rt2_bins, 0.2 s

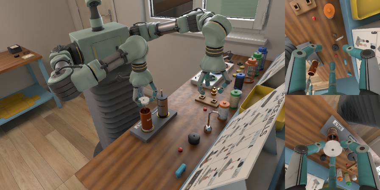R 431 -6 197, -1 0 -100, -43 90 0, 46, tips 0 -30 146, 27 15 146, -27 15 146. L 596 219 236, 0 -1 -100, 90 43 0, 61, tips 0 39 146, 34 -19 146, -33 -19 147. Base. Camera 1023 -326 680, -73 39 -56, 54 84 -11

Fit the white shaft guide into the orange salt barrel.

0 128 127 116 128 128 128 200 128 128 128 128 128 128 128 128 128 128 128 128 128 128 128 146 128 128 128 128 128 128 128 128 128 128 128 128
